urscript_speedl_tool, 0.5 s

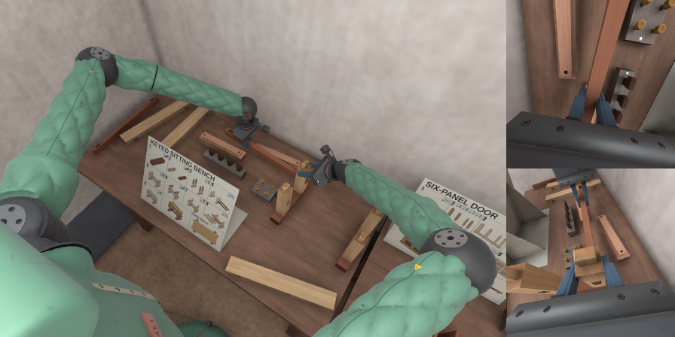R 188 1009 661, -61 64 47, 62 0 79, 40. L -32 1069 836, 1 100 0, -62 0 -79, 20. Base. Camera 1193, -1 83 55, 100 1 0

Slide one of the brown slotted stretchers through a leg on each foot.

speedl(in_tool([-0.001, 0.000, 0.001, 0.00, 0.00, 0.00]), a=5) # right
rq_move(255) # right
speedl(in_tool([0.160, 0.001, 0.001, 0.00, 0.00, 0.00]), a=5) # left
rq_move(255) # left
set_base([0.000, 0.000, 0.000])
